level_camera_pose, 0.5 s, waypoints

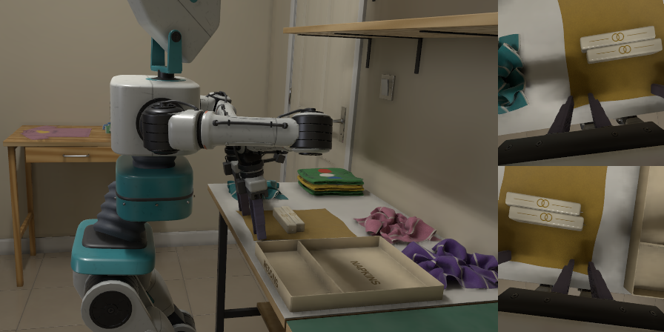R 52 498 1310, 17 98 4, 22 0 -98, 34. L 8 498 1503, 17 98 4, 22 0 -98, 36. Base. Camera 513, 1 23 97, 100 -5 0
R513624578517598504522500402034 L502625626517598504522500402036 B500500500

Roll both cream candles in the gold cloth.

R513625578517598504522500402019 L502625625517598504522500402020
